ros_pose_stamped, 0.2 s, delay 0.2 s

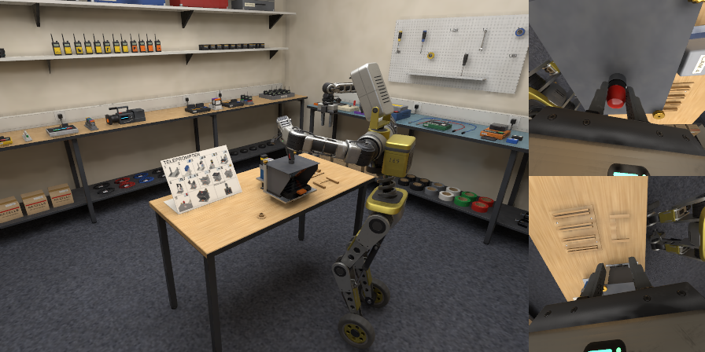R 389 -189 388, 0 0 -100, -98 20 0, 42. L 468 102 255, -15 -19 -97, 79 -61 0, 31. Base. Camera -322 1621 874, 49 -77 -39, -84 -53 -1
right_pose: {position: {x: 0.3891, y: -0.1893, z: 0.3879}, orientation: {x: 0.633, y: -0.774, z: 0.000, w: 0.001}}
right_gripper: {position: 0.0417}
left_pose: {position: {x: 0.4683, y: 0.1025, z: 0.2546}, orientation: {x: 0.891, y: 0.437, z: -0.112, w: 0.054}}
left_gripper: {position: 0.0306}
base: {forward: 0.0000, left: 0.0000, turn_left: 0.000}

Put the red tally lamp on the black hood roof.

right_pose: {position: {x: 0.3895, y: -0.1893, z: 0.3877}, orientation: {x: 0.632, y: -0.775, z: 0.000, w: 0.000}}
left_pose: {position: {x: 0.4685, y: 0.1032, z: 0.2518}, orientation: {x: 0.891, y: 0.437, z: -0.112, w: 0.054}}
left_gripper: {position: 0.0446}
